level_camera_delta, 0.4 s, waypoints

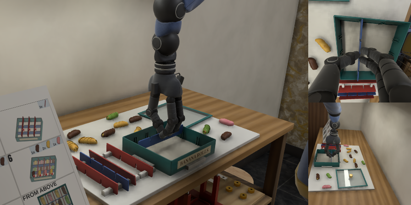R 54 462 1036, 4 100 -5, 73 -6 -69, 0, tips 0 -10 176, 15 9 178, -15 9 178. Base. Camera 533, 2 34 94, 100 -5 0

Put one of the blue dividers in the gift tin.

R500518501499500499501t500519490i500484492m500485492 B500501500
